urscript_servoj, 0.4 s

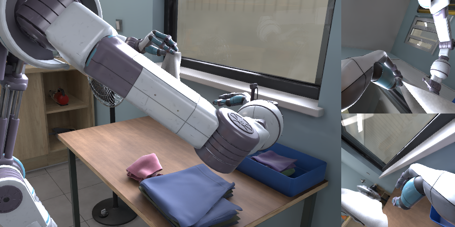R joints 58 42 -56 81 142 -44 -5, 725 -69 257, -36 92 -17, 93 37 0, 34, tips 22 31 153, 30 85 155, 6 85 154. L joints 96 68 -101 116 34 40 16, 597 102 446, 48 -82 -32, 29 49 -82, 0, tips 21 -46 155, 30 -64 155, 6 -61 154. Torso joints 537. Base. Camera -205 -988 619, 56 77 -31, 81 -59 2
servoj([1.0073, 0.7353, -0.9689, 1.4133, 2.4741, -0.7656, -0.0859]) # right
rq_move(183) # right
set_thumb([0.022, 0.031, 0.153]) # right
set_index([0.030, 0.085, 0.155]) # right
set_middle([0.006, 0.085, 0.154]) # right
servoj([1.6798, 1.1929, -1.7695, 2.0185, 0.5929, 0.7061, 0.2779]) # left
rq_move(255) # left
set_thumb([0.021, -0.046, 0.155]) # left
set_index([0.030, -0.064, 0.155]) # left
set_middle([0.006, -0.061, 0.154]) # left
set_torso([0.537])
set_base([0.000, 0.000, 0.0000])

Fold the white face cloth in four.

servoj([1.0003, 0.7433, -0.9665, 1.4278, 2.4735, -0.7602, -0.0844]) # right
rq_move(197) # right
set_thumb([0.022, 0.035, 0.153]) # right
set_index([0.030, 0.081, 0.155]) # right
set_middle([0.006, 0.081, 0.154]) # right
servoj([1.6555, 1.2022, -1.7446, 2.0427, 0.6383, 0.6597, 0.2229]) # left
set_thumb([0.023, -0.063, 0.149]) # left
set_index([0.029, -0.053, 0.152]) # left
set_middle([0.006, -0.058, 0.153]) # left
set_base([0.000, 0.000, 0.0001])
